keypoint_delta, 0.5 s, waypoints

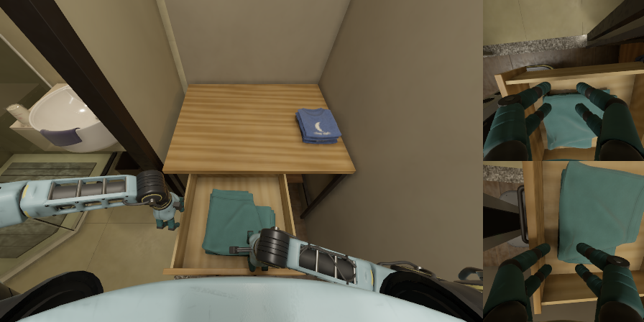R 45 643 85, -11 99 11, -4 -11 99, 37, tips 18 -26 131, 19 26 131, -19 26 131, -19 -27 131. L -238 616 191, -5 100 -2, 10 2 99, 36, tips 18 26 131, 19 -26 131, -19 -27 131, -19 27 131. Base. Head 0 55. Camera 827, 0 82 57, 100 0 0

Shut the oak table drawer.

R495495485504502510505494518t500500500i500500500m500500500r500500500 L468488521511499499512501508t500500500i500500500m500500500r500500499 B500500500
